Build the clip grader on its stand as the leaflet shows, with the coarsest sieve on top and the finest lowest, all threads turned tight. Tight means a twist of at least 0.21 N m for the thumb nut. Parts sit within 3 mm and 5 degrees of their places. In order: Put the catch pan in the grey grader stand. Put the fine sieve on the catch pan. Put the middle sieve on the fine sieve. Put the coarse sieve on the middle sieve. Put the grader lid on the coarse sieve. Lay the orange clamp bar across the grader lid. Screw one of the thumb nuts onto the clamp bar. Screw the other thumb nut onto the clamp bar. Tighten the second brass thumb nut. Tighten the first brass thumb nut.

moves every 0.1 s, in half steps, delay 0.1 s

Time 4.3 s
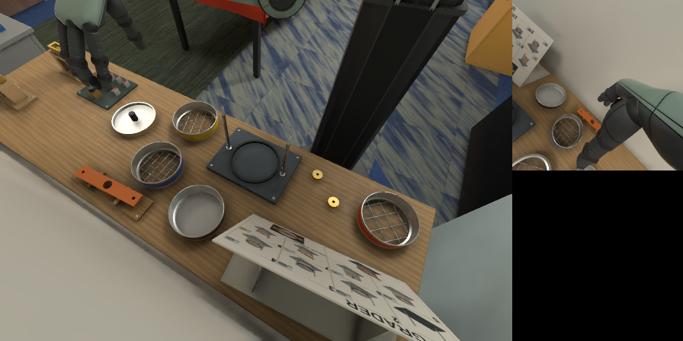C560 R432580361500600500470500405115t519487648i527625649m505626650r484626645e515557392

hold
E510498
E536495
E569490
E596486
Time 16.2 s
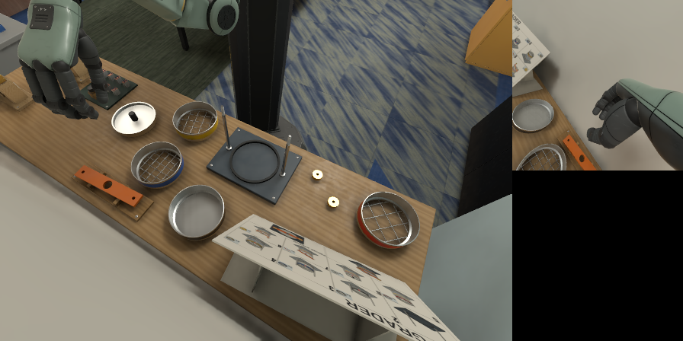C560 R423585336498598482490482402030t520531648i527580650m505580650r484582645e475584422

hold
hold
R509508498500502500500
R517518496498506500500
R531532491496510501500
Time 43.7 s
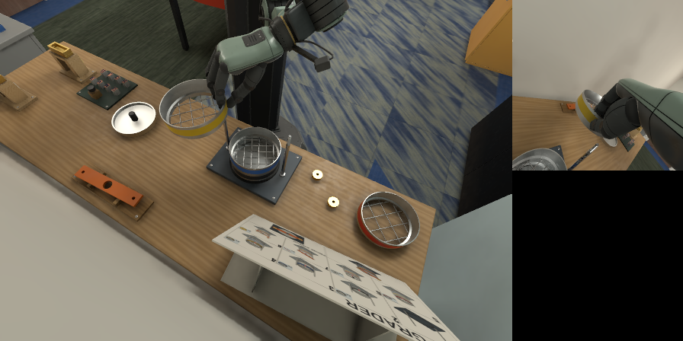C560 R487598350463592490412461473000t520548648i526567650m505562650r484569646e519599442

R587546477501484496500
R585556503501488496500
R575564532501492496500
R564566552501496494500
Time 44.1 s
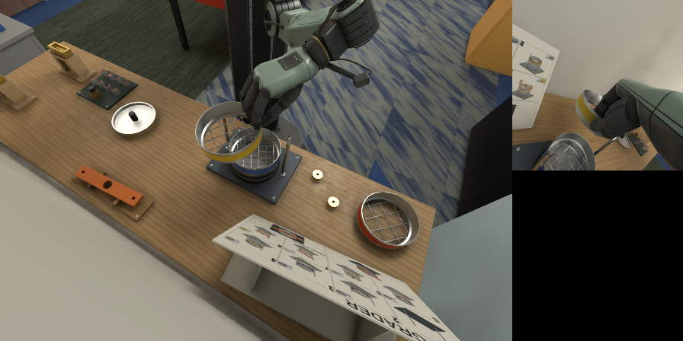C560 R507607344466593487415463461000t520548648i526567650m505562650r484569646e522598441

R549564556t500517494r500497498
R534560547502502499500
R518550529502502499500
R506536512
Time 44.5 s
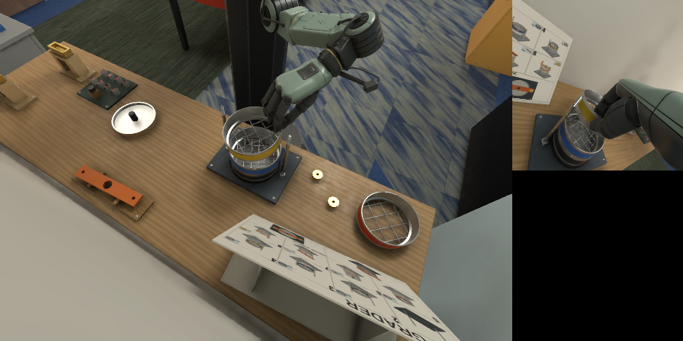C560 R519622355468594487415465460000t520548648i526567650m505562650r484568645e519600451

R500518502r500499499
hold
hold
R500498502
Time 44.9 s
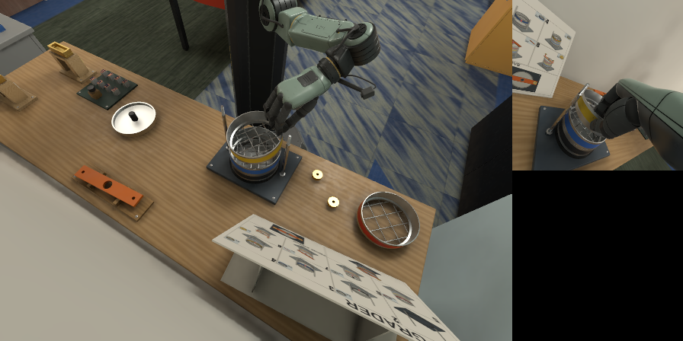C560 R519626356469594487415466460000t520548648i526567650m505562650r484569645e519600452

hold
R502504499500500502500
R505510497499500504500
R502512499
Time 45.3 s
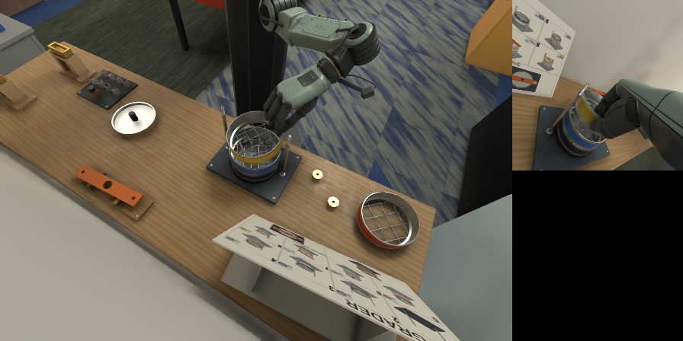C560 R519626356469594487415466460000t520548648i526567650m505562650r484569645e519600452

R500512500
R496510499
R494506499498500501500
R496508499497500505500
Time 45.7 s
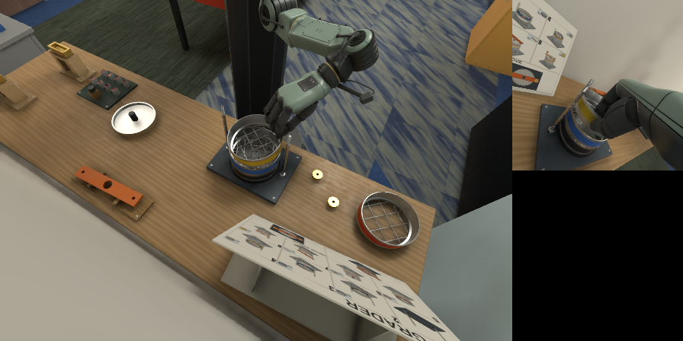C560 R519629355468594487415465460000t520548648i526567650m505562650r484569645e519600452

R502514500496500509500
R506516501495500511500
R507514504495500511500
R505512503495500511500
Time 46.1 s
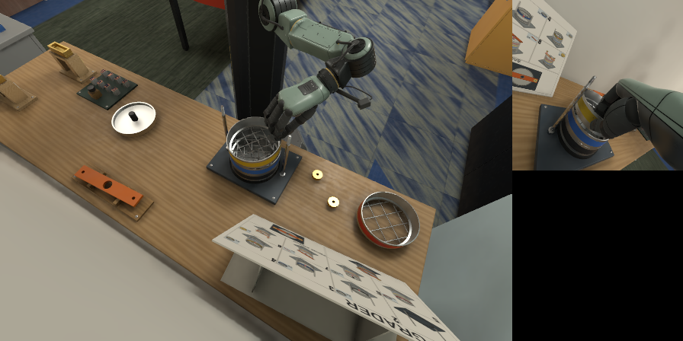C560 R519632355462591484418459461000t520548648i526567650m505562650r484569645e519600452

R503512503496500509500
R501508502
R500506502
hold
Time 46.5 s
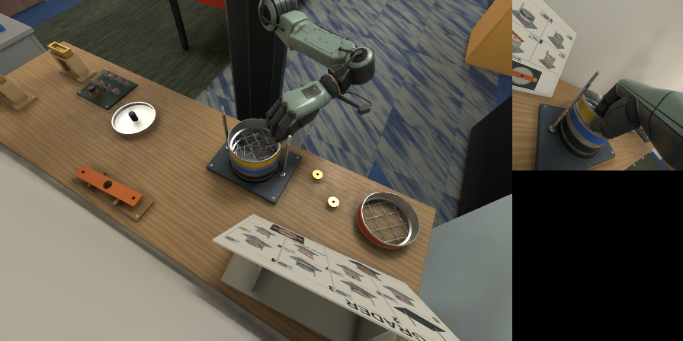C560 R520635356457589482420454462000t520548648i526567650m505562650r484569645e519600453

R500500500
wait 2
R500500500500500500500t500508498i500493498m500498499r500499500
R500498500t500499500i500499500m500499500r500499500
Ri500501500m500501500r500501500
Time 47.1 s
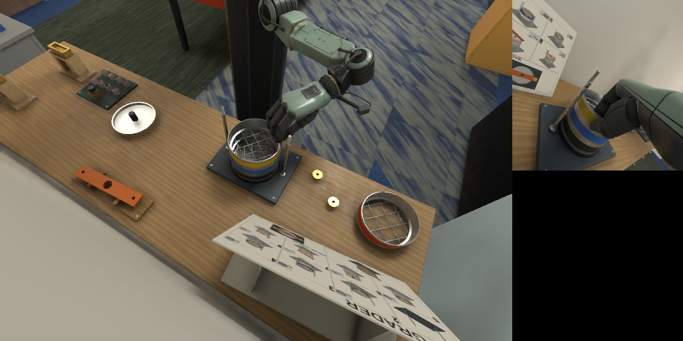C560 R520635356458589482420454462000t520547649i526568650m505563651r484570645e519600453

hold
Rt500500499i500501499m500501499r500502500
R500498500t500499500m500501500r500502500
R500488500t500495500i500505500m500506500r500505500
R500474500t500491500i500509500m500511500r500508500
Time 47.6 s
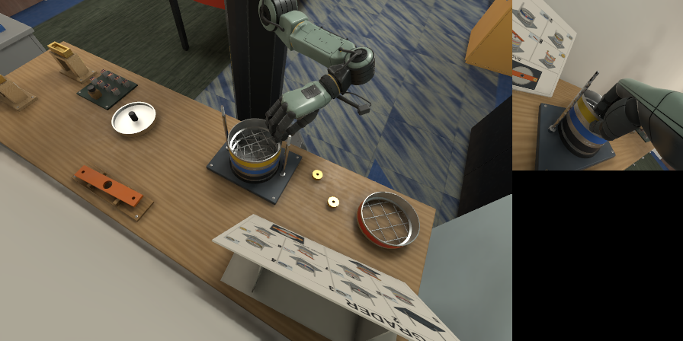C560 R520634356457589482420454462003t520545649i526570650m505565650r484572645e519600453

R506462499t500489500i500511500m500512500r500511500
R517460496500496500500t500490500i501509500m500511500r500511500
R543472490500490500500i501504500r500506500
R568488483500484500500r500501500
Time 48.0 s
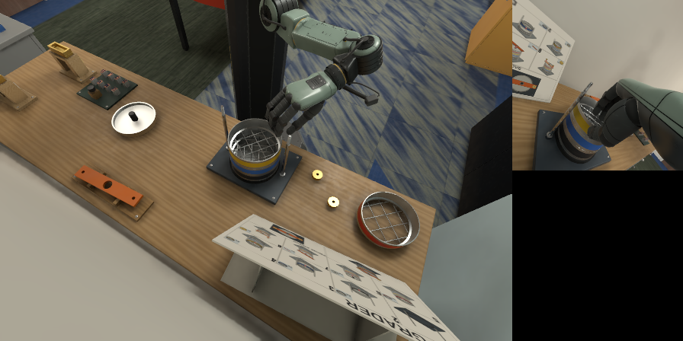C560 R525626354458589480421454459029t520533649i527582650m505580650r484586645e520600451

R584502472500480498500i500499500
R593512464500478498500r500498500
R593516462500476498500r500498500
R592518458501476496500r500497500
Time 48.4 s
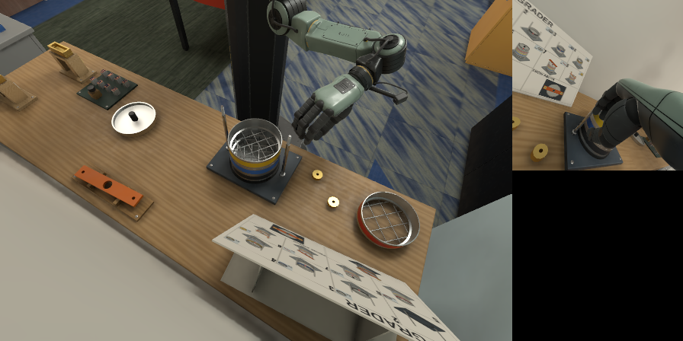C560 R545628347462589474429454447030t520532649i527581650m505581650r484584645e527598445

R590520455501476496500
R588520455500476498500
R588520455501476496500
R592520456501476496500
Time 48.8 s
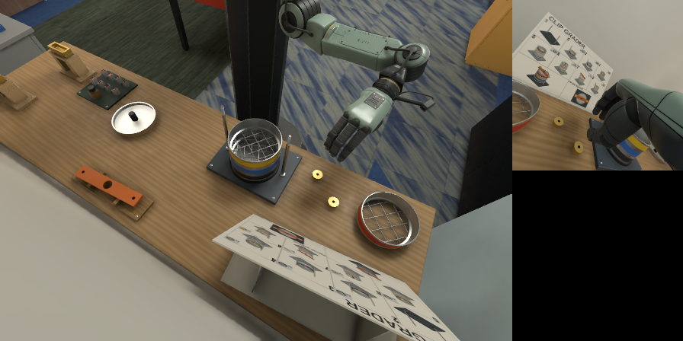C560 R565632337468590469439456435030t520532649i527581650m505581650r484581645e537596437

R590518455499476496500
R588518455499476496500
R588516455501476496500
R587516454501476496500
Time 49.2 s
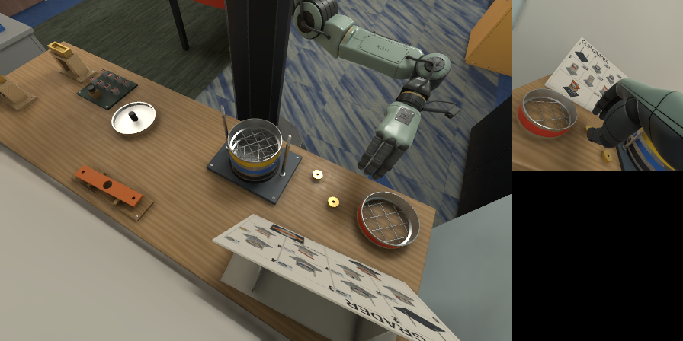C560 R586636327475590464451457425030t520532649i527581650m505581650r484581645e547591430

R580518457500478498500
R568522464500482498500
R544526479501488496500
R518524492
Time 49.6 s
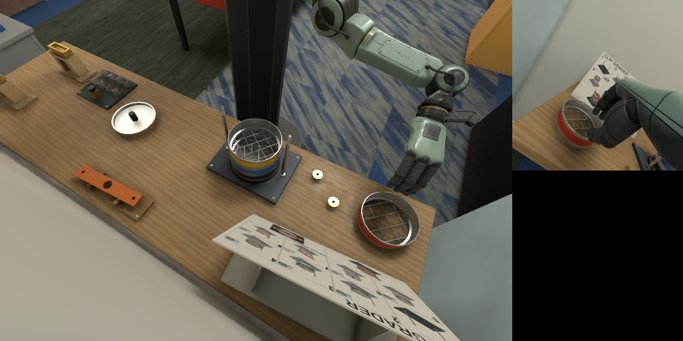C560 R600640320480590462460457419030t520532649i527581650m505581650r484581645e555586424

R503514497499496498500
hold
R498502500
hold
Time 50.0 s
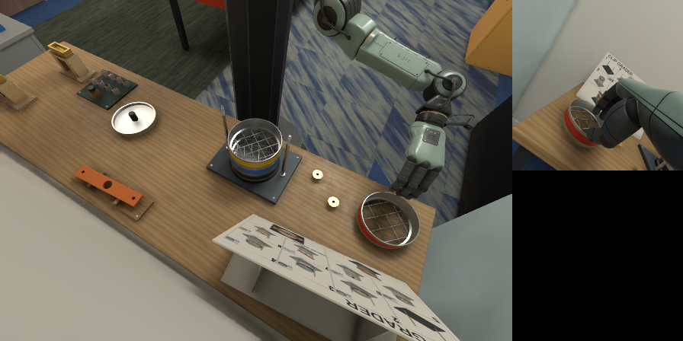C560 R601643319482590461461457418030t520532649i527581650m505581650r484581645e556585423

Rt500501500i500499500m500497499r500499500
R500508502t500504500i500496500m500494499r500496500
R500516502i500496500m500495500
R500528500t500504500i500496500m500496500r500496500
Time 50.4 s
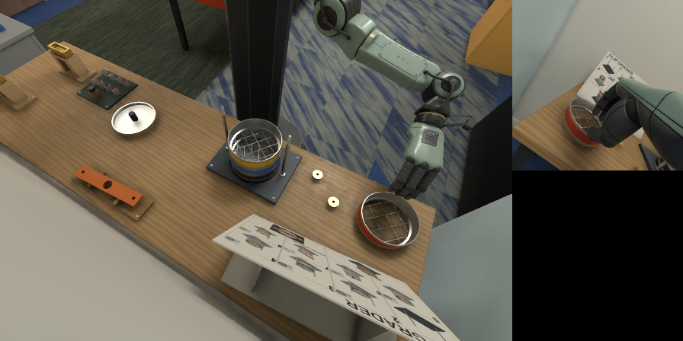C560 R601645319482590461461457418023t520535649i527578650m505576650r484578645e556585423

R500540500t500504500i500496500m500496500r500496500
R500542500i500496500m500495500r500496500
R500538500t500504500i500496500m500495500r500496500
R500532500t500504500i500495500m500495500r500496500
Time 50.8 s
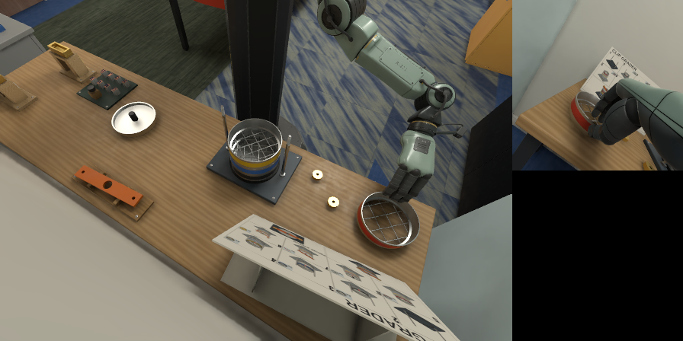C560 R601654319482590461461457418014t520539649i527573650m505570650r484573645e559583420

R500520500t500504500i500495500m500495500r500499500
R500510502t500504500i500495500m500495500r500501500
Rt499504500i500495500m500495500
Rt499504500i500495500m500496500
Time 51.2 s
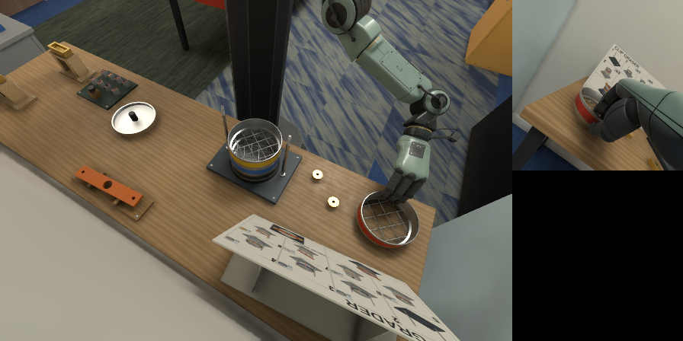C560 R601657319482590461462457418003t520543649i527567650m505565650r484574645e560582419

Rt499500500m500499500
Rt501511496i500494497m500496497r500498499
Rt503523491i499488495m501493496r500497499
Rt503524491i499489495
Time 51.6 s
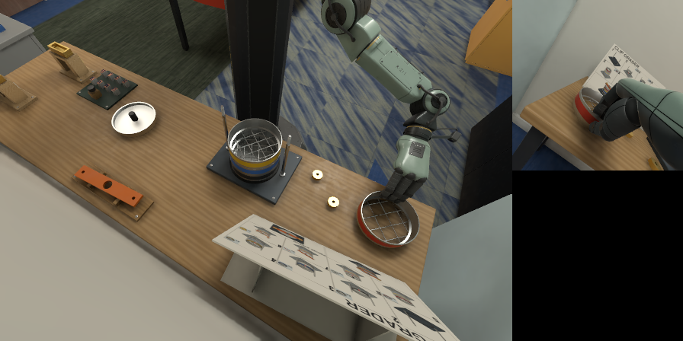C560 R601657319482590461461457418000t520545648i527564650m505564650r484573645e560582419

Rt502522491
Rt503523490i500487494m500492496r500498499
R500498500500502500500t503525490i500486494r500497499
Rt503524490
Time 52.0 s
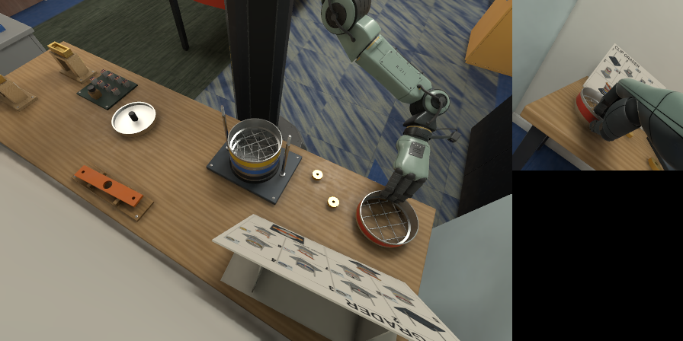C560 R601657319482591462461458418000t520547648i527565649m505564650r484572645e560582419

Rt502521491i499487494r500498500
R502490500t501518493i499488495m501494497r500499500
R500480500
R500470500r500498500
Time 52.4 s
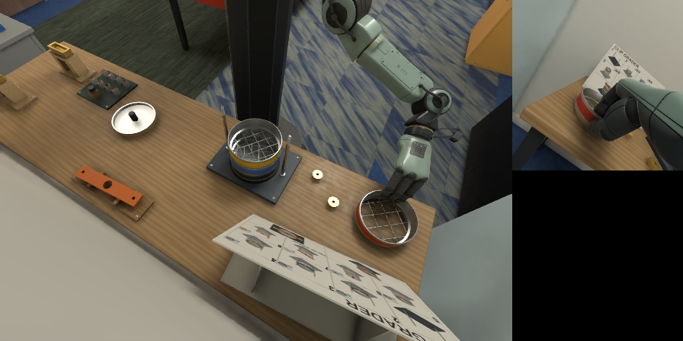C560 R601655319482591462461458418000t520547648i527565650m505563650r484572645e560582419

R500460500
R500464500t502521491i500486494m500493496r500497499
R500476502t502524490i500484493m500492496r500496499
Rt502527488i499483492m501491495
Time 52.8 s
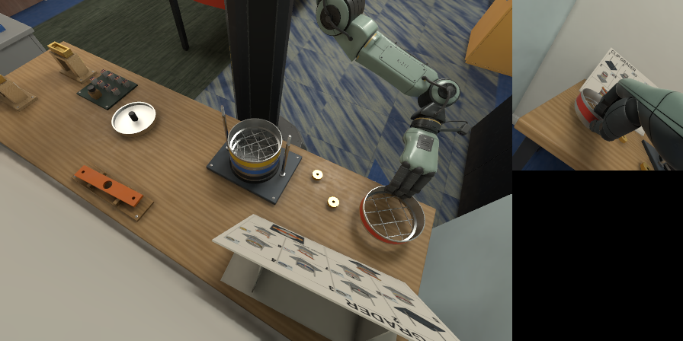C560 R601648319482591462461458418000t521547648i528565650m505563649r484571645e557584422

R500496500
hold
Rr501497499
R498496500t501524490i501483493m500492496
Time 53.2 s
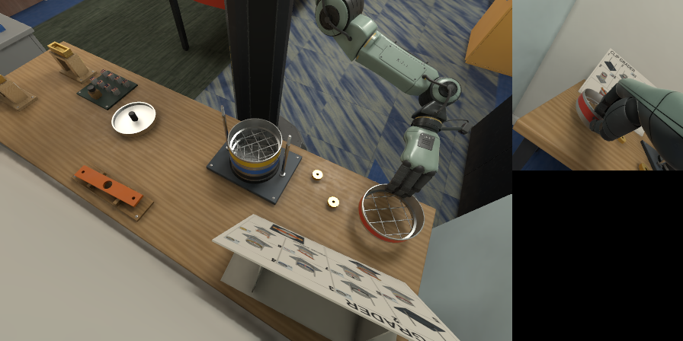C560 R601648319482591462461458418000t521548647i526566649m506563649r484569645e557585422

R493488503t500521492i501485494m500493497
R484478507498502501500t500519493i500487495r500499500
R470462514498506501500t499518493i499488495m500494497
R457446519500508502500t499517493i499487495
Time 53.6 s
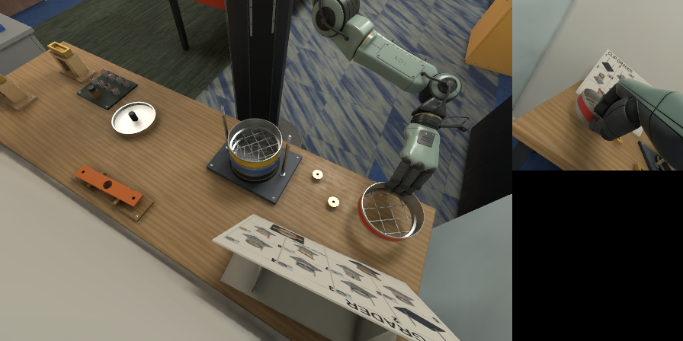C560 R598643321481590462459457419000t521547648i527566650m505563650r484569645e553587425

R448434521500508502500t499516494r500498499
R441426523498510501500t499515494i500488495m501495497
R437424524498512501500
R434422526500512502500
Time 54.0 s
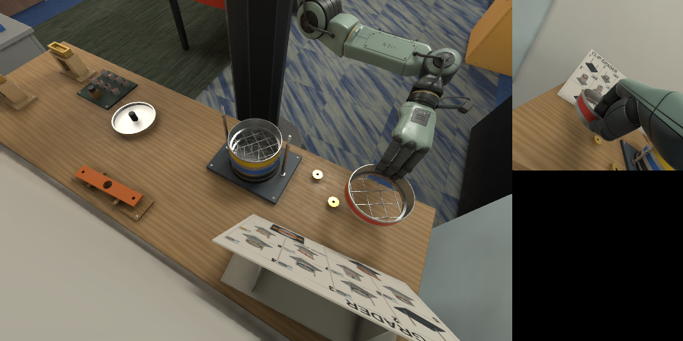C560 R585627326479590463454457422000t521547648i527565649m506563649r484569645e544592431

R432422527499512504500
R430424529499514504500
R428428528500516502500t498515495i499489496
R427432530500516502500
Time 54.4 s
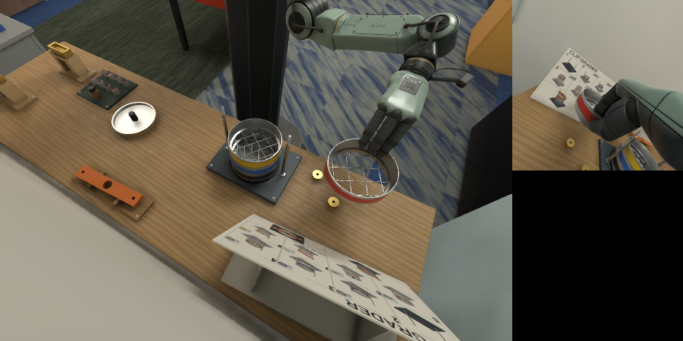C560 R569611332475590465446457427000t521547648i527565649m506563649r484569645e538595435

R422438533501516504500
R418444534501516502500
R413454537501518502500
R410462541501520502500
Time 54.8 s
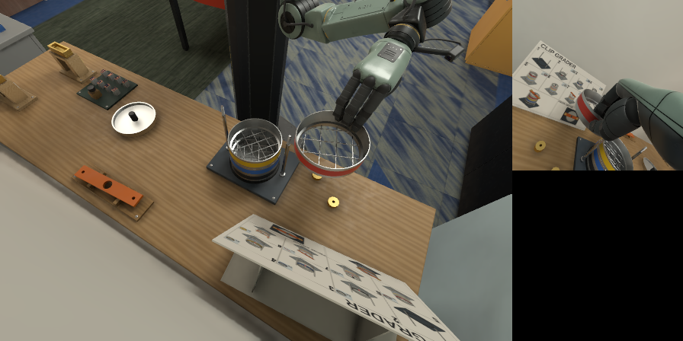C560 R551598340471591470438458433000t521547648i527566650m506563649r484569645e532597439

R408476544502520500500
R407490546502522500500
R407502546502522500500
R411514547504522499500
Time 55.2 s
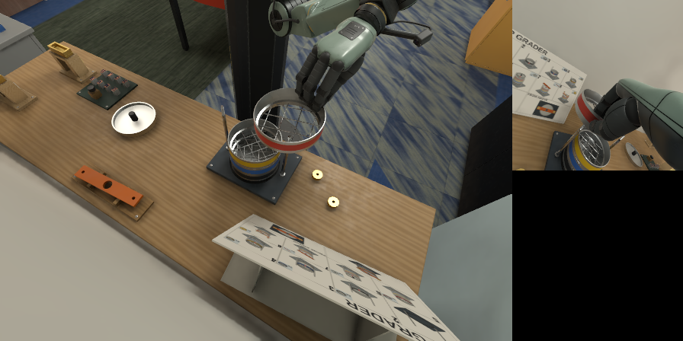C560 R533596349469592475429460442000t521547648i527566650m506563649r484569645e527598443

R427534541504520499500
R448552531504518499500t497514495
R471570518505514497500m500496498
R493578504503510497500
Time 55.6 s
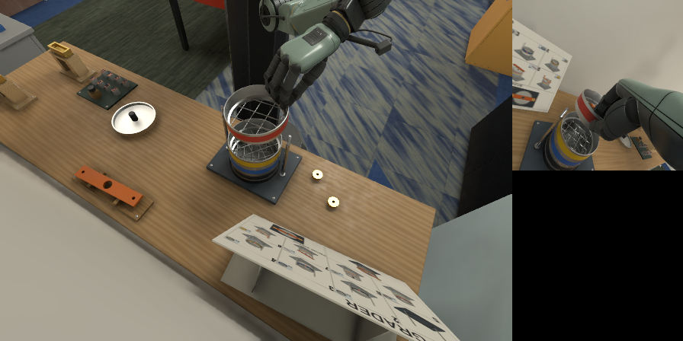C560 R519605357469593483421464451000t521547648i527566650m506563649r484569645e519600452

R500560500
R500536500
R500516502
hold
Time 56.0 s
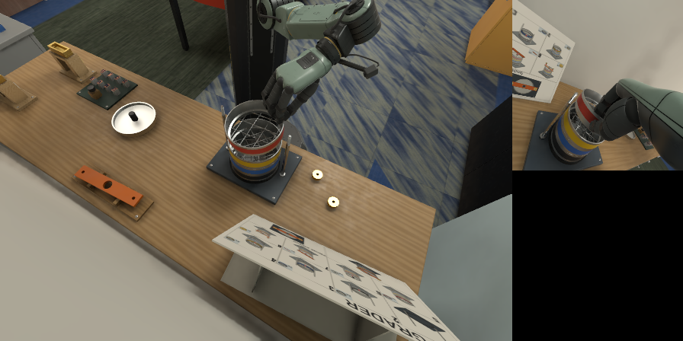C560 R518617358469594485419466453000t521547648i527566650m506563649r484569645e517600455

hold
R502498499502500500500
hold
R500500500
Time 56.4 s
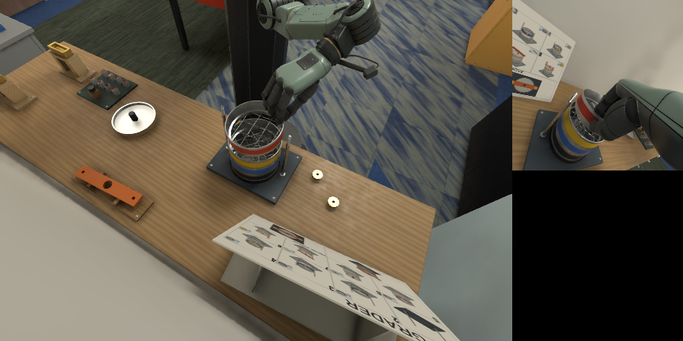C560 R519617358470594485419466453000t521547648i527566650m506563649r484569645e517600455

hold
hold
R500504500498500501500
R500510498
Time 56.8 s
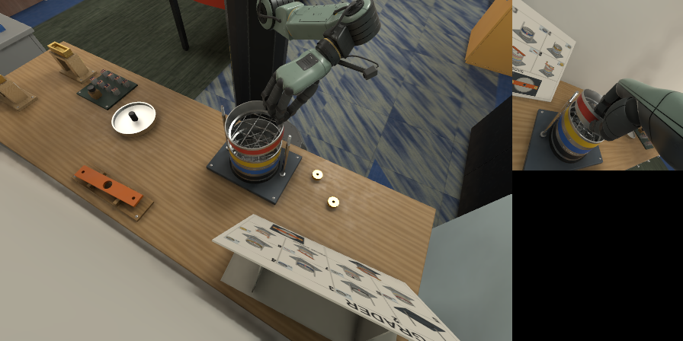C560 R519617358470594485419466453000t520547648i527566650m506563649r484569645e517600455

R500512500
R500512500
R496508499
R495504497
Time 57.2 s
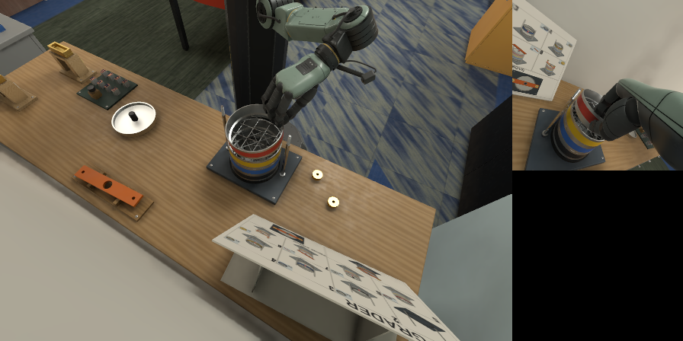C560 R519620357469594485419466453000t520547648i527566650m506563649r484569645e517600456

R498508500497500503500
R502514500494500509500
R505516503493500511500
R505516503493500511500
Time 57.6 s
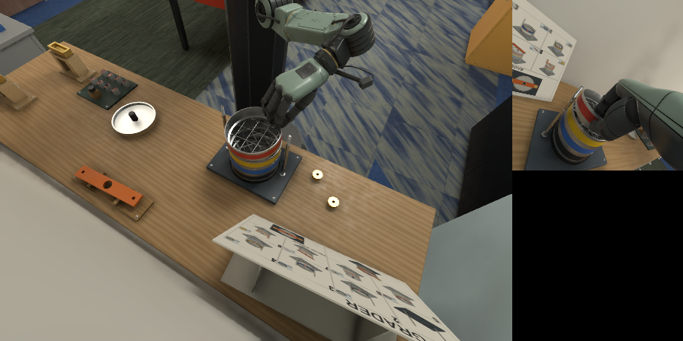C560 R518623357465592482420461454000t520547648i527566650m506563649r484569645e516600457

R503514503495500511500
R503512503496500509500
R502508500
R500506500t496514495r500497499
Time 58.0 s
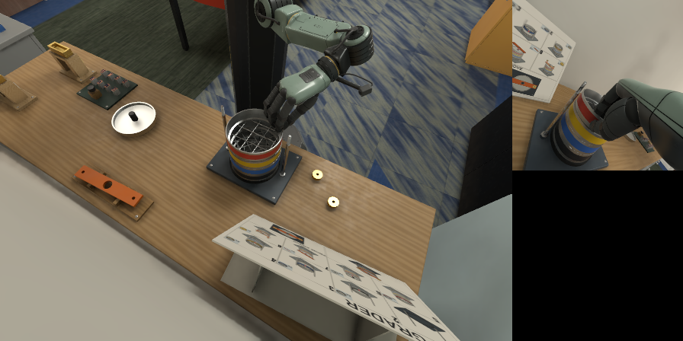C560 R519626358460589479423455455000t520547648i527566650m506563649r484569645e515600458

hold
hold
R500500500500500500500t497510496i500492497m500497499r500498499
R500498500t499504499i500497499m500499500r500499500
Rt500499500i500501500m500501500r500501500
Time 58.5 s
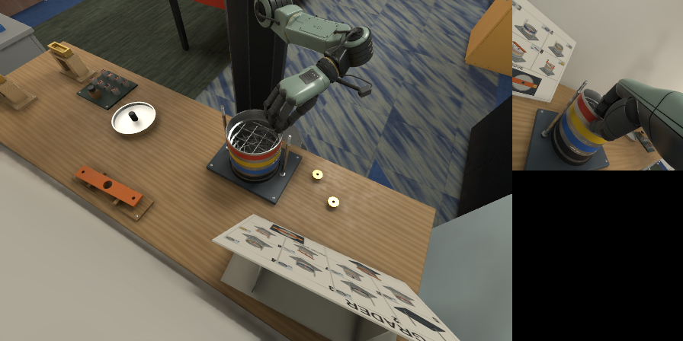C560 R519626357460589479423455455000t520546648i527566650m506563650r484569645e515600458

hold
Rt500499500i500501500r500501500
R500498500m500501500r500501500
R500488500t500497500i500503500m500503500r500503500
R500472502t499493500i500507500m500509500r500507500
R495452503500500498500t499489500i500510500m500512500r500510500
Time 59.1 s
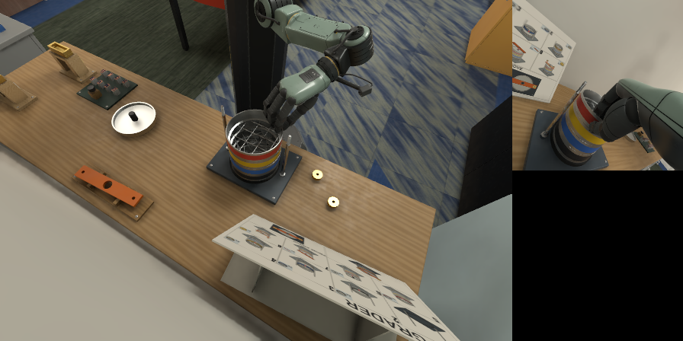C560 R519625357460589479423455455004t521543648i527569650m506566650r484572645e515600458

R486436507503500495500t499488500i500511500m500513500r500511500
R458434515507500487500t500488500i500510500m500512500r500511500
R432442519510500482500t500489500i500510500m500511500r500511500
R418458518510500484500t500490500i500510500m500511500r500510500
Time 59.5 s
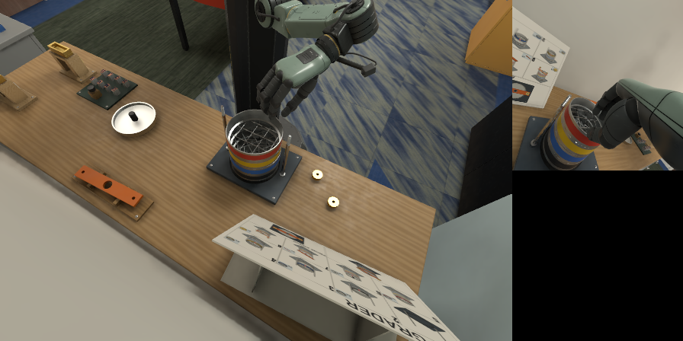C560 R512611360467593482420463454036t520528648i527583650m506583650r484587645e515600459

R414474515507498487500r500506500
R417486514507498489500t500497500r500501500
R419494512504498491500
R422498511504498493500r500498500
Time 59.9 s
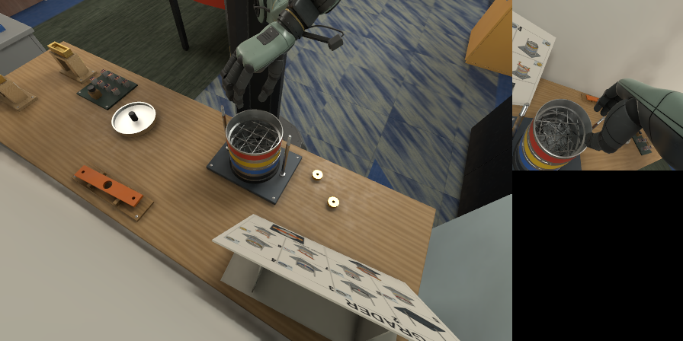C560 R496606363477597488417474450052t519520648i527591650m506592650r484594645e515600462

R421502515503498495500r500499500
R420508516503498495500
R422510517503496495500
R424512517503496497500
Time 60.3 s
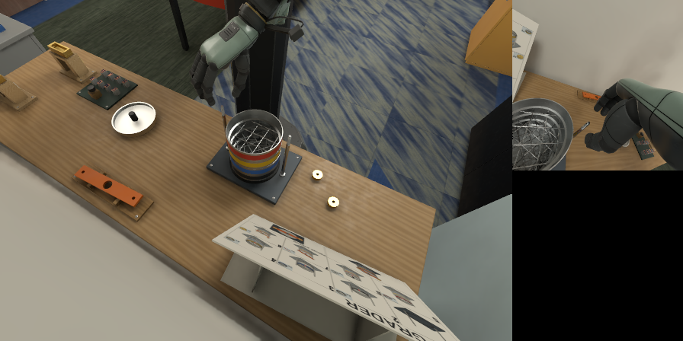C560 R479606366484598490417481448052t519520648i527591650m506592650r484593645e517599465

R426516518503496497500
R426520520503496497500
R423522521502496499500
R421524523502494499500
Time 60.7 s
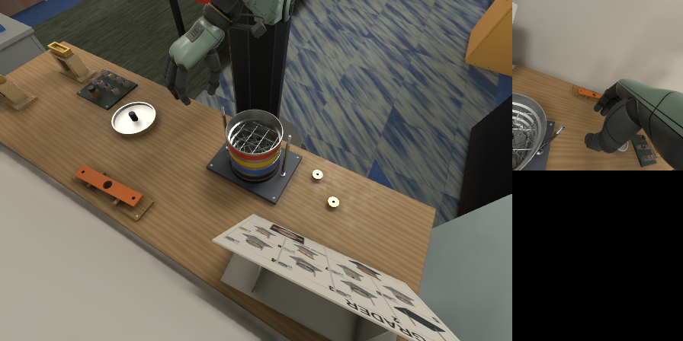C560 R462609370489599492418487444052t519520648i527591650m506592650r484593645e519599464

R420530527503492497500
R418532528503492497500
R415536530502492499500
R412542533502492499500
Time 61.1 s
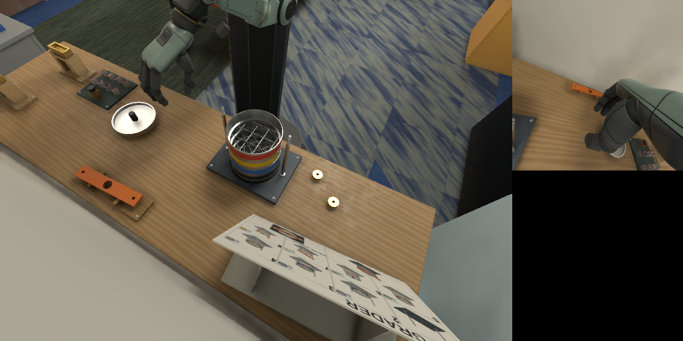C560 R442616377493600494422491438052t519520648i527591650m506592650r484593645e519600459

R411546537505492497500
R409546538505492497500
R411546537502490499500
R413546537502490499500
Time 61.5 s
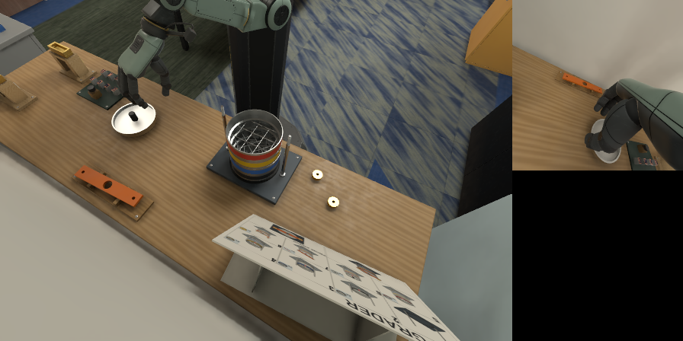C560 R422626385496600496427495432052t519520648i527591650m506592650r484593645e511600453

R413546539505490497500
R413548537505490497500
R422550535502492499500
R433550532502492499500
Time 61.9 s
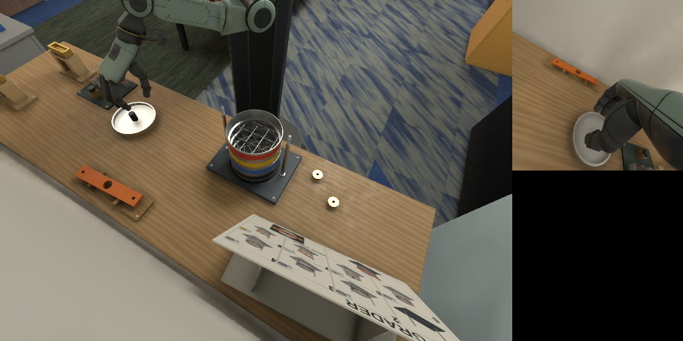C560 R405635392499600498432498427052t519520648i527591650m506592650r484593645e500598450

R454542520
R477532509502498500500
R493518504
R500506500
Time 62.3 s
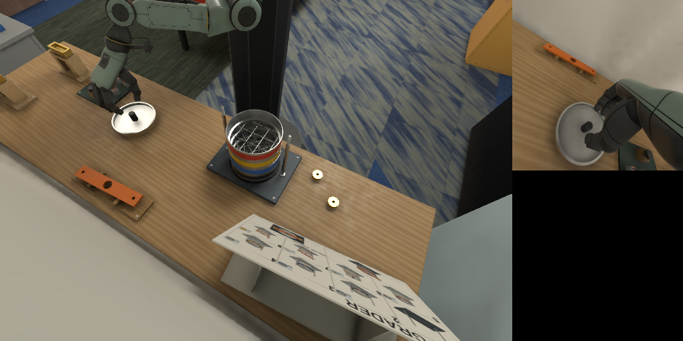C560 R394645397501600500435500424052t519520648i527591650m506592650r484593645e491596449

hold
hold
R502512500i500499500
R502526500t500504500i500496500m500496500r500496500
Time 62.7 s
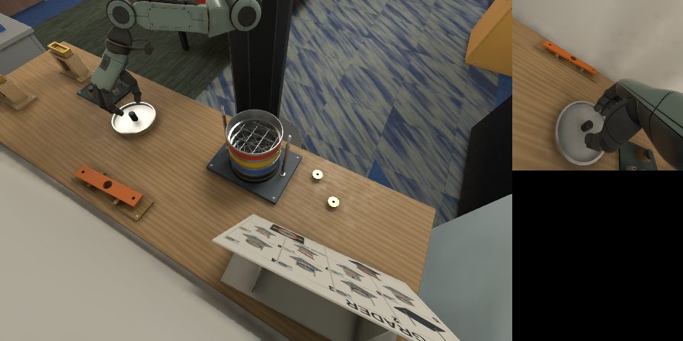C560 R394645397500600500435500424052t519520648i527591650m506592650r484593645e492597449

R502540499t500505500i500495500m500495500r500495500
R502546499i500495500m500495500r500495500
R502540500t500504500i500495500m500495500r500495500
R500528500i500495500m500495500r500495500
